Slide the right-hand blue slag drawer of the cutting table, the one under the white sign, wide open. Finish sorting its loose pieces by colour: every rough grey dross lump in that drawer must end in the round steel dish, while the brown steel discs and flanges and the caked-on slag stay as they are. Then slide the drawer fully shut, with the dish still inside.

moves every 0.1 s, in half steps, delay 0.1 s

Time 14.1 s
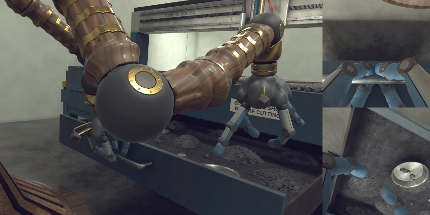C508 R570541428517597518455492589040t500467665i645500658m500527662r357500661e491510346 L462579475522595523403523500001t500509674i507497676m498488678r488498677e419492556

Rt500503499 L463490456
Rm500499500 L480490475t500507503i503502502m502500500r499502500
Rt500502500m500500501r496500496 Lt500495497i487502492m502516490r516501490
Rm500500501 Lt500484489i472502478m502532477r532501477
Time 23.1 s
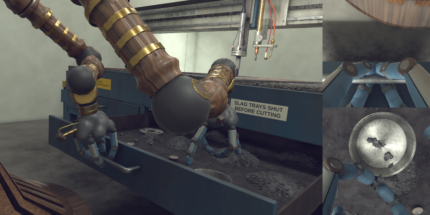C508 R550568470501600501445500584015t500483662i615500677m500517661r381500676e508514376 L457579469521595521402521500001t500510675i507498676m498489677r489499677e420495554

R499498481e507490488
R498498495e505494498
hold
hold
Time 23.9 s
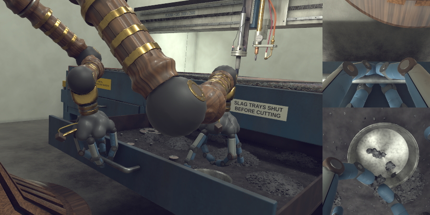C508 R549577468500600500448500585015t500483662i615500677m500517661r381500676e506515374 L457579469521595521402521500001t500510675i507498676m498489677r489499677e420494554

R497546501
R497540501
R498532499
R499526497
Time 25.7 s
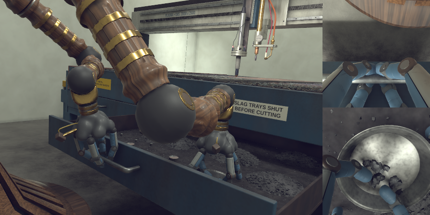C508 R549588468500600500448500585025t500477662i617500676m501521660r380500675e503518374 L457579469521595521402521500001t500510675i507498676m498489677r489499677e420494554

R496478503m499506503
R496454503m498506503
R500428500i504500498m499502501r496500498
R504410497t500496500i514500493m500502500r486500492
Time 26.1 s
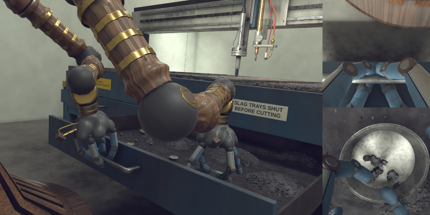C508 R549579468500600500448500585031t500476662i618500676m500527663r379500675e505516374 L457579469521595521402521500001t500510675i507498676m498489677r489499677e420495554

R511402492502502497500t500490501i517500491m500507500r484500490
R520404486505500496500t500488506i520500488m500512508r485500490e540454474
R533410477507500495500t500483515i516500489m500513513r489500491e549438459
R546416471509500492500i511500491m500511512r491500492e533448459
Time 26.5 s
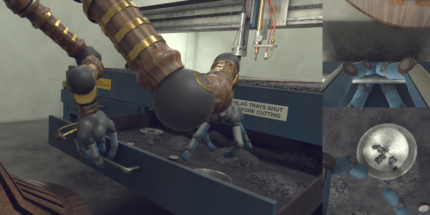C508 R554559465504600503448499586055t500463669i640500663m500537670r360500663e512507368 L457579469521595521402521500001t500510675i507498676m498489677r489499677e420495554

R551424467510500490500m500507508
R551434467512500491500t500497503i504500497r495500496
R544450472509500492500t500497502i503500497
R530466480506500494500t500500499i504500496
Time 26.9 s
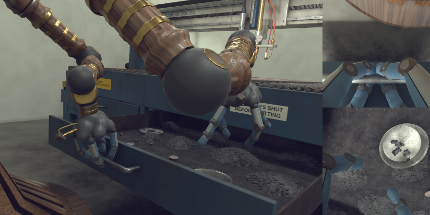C508 R565545459511599511448496585070t500455679i644500659m500544678r358500661e513501360 L457579469521595522402521500001t500510675i507498676m498489677r489499677e420495554

R515482490t500501499r496500496
R504492497501500498500t500501499
hold
Rr496500496
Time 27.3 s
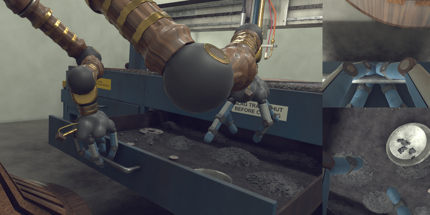C508 R567543458512598512448496585070t500455677i646500657m500545678r358500661e513500359 L457579469521595521402521500001t500510675i507498676m498489677r489499677e420495554

Rr497500497 L494490494t500483488i471501477m502531476r531501476
L509490508t500494496i489500493m501512493r512500493
L528492527501500498500t500501500i501500500m500499500r499500500
Rr497500497 L552494555505500496500t500504501i507499501m500494501r495499501e500470528
L571496577507498492500i505497500e500460537
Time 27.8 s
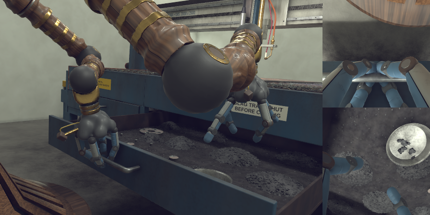C508 R567543457512598513448496585070t500455677i646500657m500545678r359500662e513500359 L459579471521596521402521501009t500518679i511503678m500489677r489502677e420493555

Rr497500497 L589496599507498492500i502496499e494456543
Rr497500497 L594496606505500496500t500493497i500496499m496492502r492496502e490454547
Rr497500497 L592496602504500497500t500492497i499496499m495490503r491495503e490456542
R498498499r497500497 L586498597503500499500t500491496m494490503r491495503e491462536
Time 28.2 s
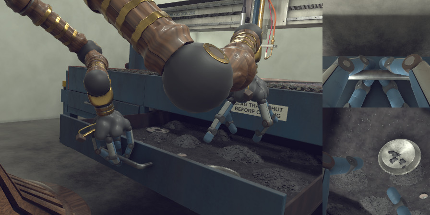C508 R567543458512598512448496585070t500455677i646500657m500545678r361500664e514500360 L474579486526593526404526501012t500521679i516500678m502489676r489503676e419486562

R497498496 L581498592502500497500t500491496i498497499m494490503r491495503e493464533
R496498495r495500496 L581496589503500495500t500491496i499499500r492495503
L582496590505500496500t500492496i499501500m495491503
R498496499 L585496594505500496500t500492496m494491503r492496503e498470520
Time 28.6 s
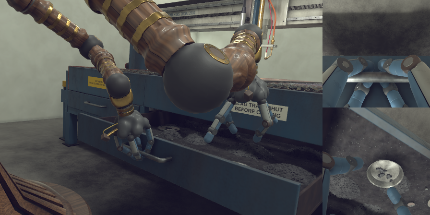C508 R567543458512598512448496585070t500455677i646500657m500545678r362500664e513501359 L489580502529591530405530503012t500517678i515498677m500486677r485501677e419481566

Rr495500496 L588496596503500495500i500501500m494490504r492495503e506468515
Rr496500496 L589496599505500496500t500491495m493489504r491494503e504472514
L587494598505500496500m493487505r490493504e504478509
Rr496500496 L586494597506500494500m492486505r490492504e509478505
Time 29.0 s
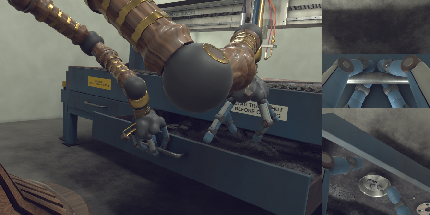C508 R567543458512598512448496585070t500455677i646500657m500545678r357500661e514500359 L505580518533588534406534504009t500516677i515499678m501487675r486502676e420476567

Rr497500497 L584494596506500494500t500499500i501501501m496489505r491495504e512482500
L585494594506500494500t500499500i495501498m498499501r500497500e514486496
L586494597506500494500t500497498i489501494m499505497r507498496e516488493
Rr497500497 L584496596507500495500t500494497i488500493m498505497r508496496e519490487
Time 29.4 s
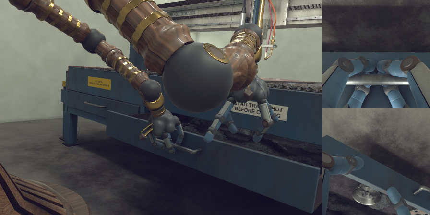C508 R567543458512598512448496585070t500455677i646500657m500545678r359500662e514500359 L521580534537585538408538505006t500516677i515501678m503491674r488505675e423474566

L583496597507500495500t500494497i490498494m497501499r505494497e521492484
Rr497500497 L583496597506502494500i492497496m497499501r503494499e524494482
Rr497500497 L584496600506502494500m497498502r502493499e527496476
R498498499r494500494 L582496599505500496500t500495498i493496497m497497502r501493499e531500469
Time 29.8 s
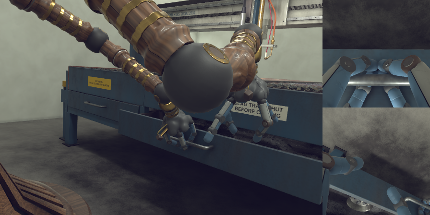C508 R567543458512598512448496585070t500455677i646500657m500545678r360500663e514500359 L537580550541581542410542507003t500517677i513504677m503495672r491507674e427473562

L581496596505500496500i495496497m497496502r500493499e533504461
L575496591506502494500t500501501i505496502m497486507r490496505e535506458
L563496579505502496500m496483509r489495506e531506458
L549496564504502497500m496481509r487494506e530508459
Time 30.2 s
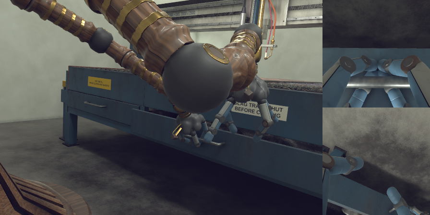C508 R567543457512598512448496585070t500455677i646500657m500545678r360500663e514500359 L552581566544577545411545509005t500518678i516503678m503493673r490506675e433475554

L539494552m495480509r486493506
L533494546m495479509r485492506
L532492545m495478509r484492506
R499498502 L532492545m494477509r483491507
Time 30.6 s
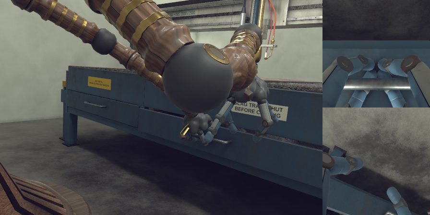C508 R567543457512598512448496585070t500455677i646500657m500545678r360500663e513500359 L560581574545576546412546510009t500519679i518500679m502490675r488505676e437476548

L531492543m494475509r482490507
L528492541m494474510r481489508
R498498499 L519490531m494473509r480489507
Lm494473509r480489507
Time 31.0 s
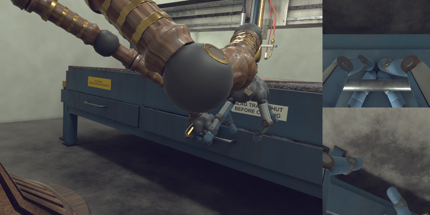C508 R567543458512598512448496585070t500455677i646500657m500545678r360500663e514500359 L565581580545577546412546510013t500518679i518500679m501486677r486502677e441478539

Lr480489507
Lm494473509r479489507
L502488513t500503500i503500500m493469509r475489507
L497484505t500509500i509500500m493461508r468489507
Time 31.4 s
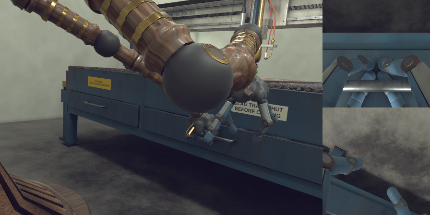C508 R567543457512598512448496585070t500455677i646500657m500545678r360500663e513500359 L565582580545577546412546510014t500518679i518500679m501485677r485501677e441478540

L491480500t500514500i514500500m493455506r460489505
L488478498m493457504r462490504
L487478499t500501500i503500500m493469504r472492504e494484522
L494484503t500502500i504500500m493474502r475494502
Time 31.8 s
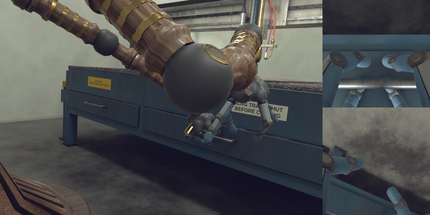C508 R567543457512598512448496585070t500455677i646500657m500545678r360500663e513500359 L562580577545577546412546510054t500532679i531500679m501458680r462497679e438475548

L498486508t500504500i505500500m493480501r479495501
L493476501m493484501r482496501
L483460493t500506500i506500500r485497502
L477450484m495494501r492498502
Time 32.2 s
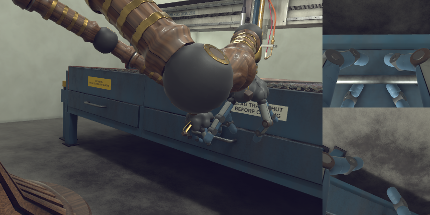C508 R567543458512598512448496585070t500455677i646500657m500545678r360500663e513500359 L560576575545577546412546511071t500535679i535500679m498444681r447495680e436472553

L471448474m498501500r500499501e484466541
R500498500 L465440464m504517499r516506499e483462543
L457430458m505521498r519507498e479456546
L456426457m505518498r517506498
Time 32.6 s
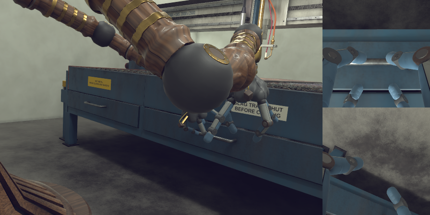C508 R567543458512598512448496585070t500455677i646500657m500545678r360500663e513501359 L554564569545576546412546511071t500538679i538500679m496448681r449496681e430463564

Rr494500495 L459430459
L466444467
R498498499r497500497 L474460476
Rr497500497 L486478488m500501499
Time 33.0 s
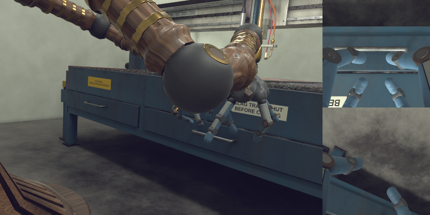C508 R567543458512598512448496585070t500455677i646500657m500545678r356500659e513501359 L546551561545576546412546510057t500538679i538500679m500461679r462500679e426456571

Le506494497
Rr498500498
hold
hold
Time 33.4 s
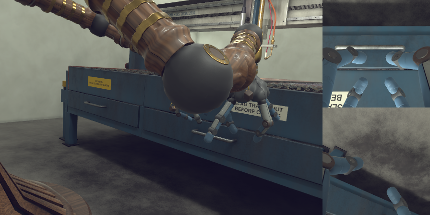C508 R567543457512598512448496585070t500455677i646500657m500545678r354500657e513501359 L545549560545577546412546510056t500538678i538500679m500462679r462500679e427455571

hold
hold
hold
hold
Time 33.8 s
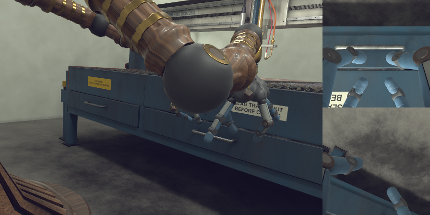C508 R567543457512598512448496585070t500455677i646500657m500545678r354500657e513501359 L545549560545577546412546510056t500538678i538500679m500462679r462500679e427455571

hold
hold
hold
hold
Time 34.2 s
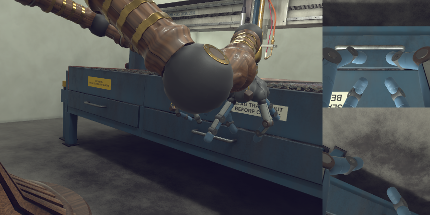C508 R567543457512598512448496585070t500455677i646500657m500545678r354500657e513501359 L545549560545577546412546510056t500538678i538500679m500462679r462500679e427455571

done
